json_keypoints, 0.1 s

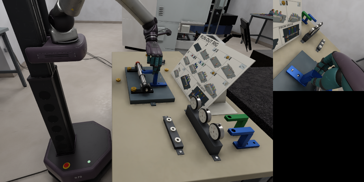R 500 -215 988, -4 -8 -100, 2 -100 8, 19, tips 16 31 127, 21 66 128, 2 65 131, -10 40 66, -22 39 60. Base. Camera 233 -912 1331, 20 81 -55, 98 -22 4
{"arm": {"points": [504.5, -205.7, 1107.3, 499.2, -195.3, 986.3, 499.9, -234.5, 989.3], "thumb": [16.0, 31.1, 126.8], "index": [20.9, 66.5, 127.8], "middle": [2.2, 64.6, 130.6], "ring": [-9.5, 40.3, 66.0], "little": [-21.5, 39.3, 60.0]}, "base": [0.0, 0.0, 0.000]}

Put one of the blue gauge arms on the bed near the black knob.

{"arm": {"points": [504.0, -204.2, 1139.1, 498.6, -189.2, 1017.7, 499.5, -237.5, 1021.4], "thumb": [15.5, 25.5, 125.1], "index": [20.3, 75.1, 126.2], "middle": [2.1, 72.9, 128.4], "ring": [-9.5, 40.3, 66.1], "little": [-21.4, 39.3, 60.0]}, "base": [0.0, -0.1, 0.000]}
